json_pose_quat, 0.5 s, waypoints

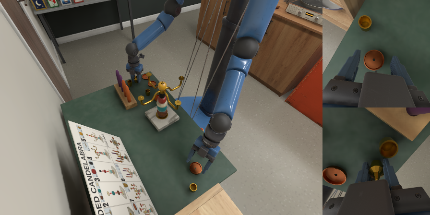R 479 -186 764, 0 -1 -100, 65 -76 1, 31. L 505 480 797, 44 16 -88, 34 -94 0, 68. Base. Camera 783 640 1519, -33 -55 -77, -86 51 0
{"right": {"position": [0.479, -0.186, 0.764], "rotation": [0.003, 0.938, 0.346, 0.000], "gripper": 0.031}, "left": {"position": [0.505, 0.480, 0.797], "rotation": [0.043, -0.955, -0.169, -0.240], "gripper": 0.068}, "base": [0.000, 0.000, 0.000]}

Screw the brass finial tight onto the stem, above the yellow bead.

{"right": {"position": [0.473, -0.101, 0.923], "rotation": [-0.005, 0.814, 0.580, 0.009], "gripper": 0.021}}
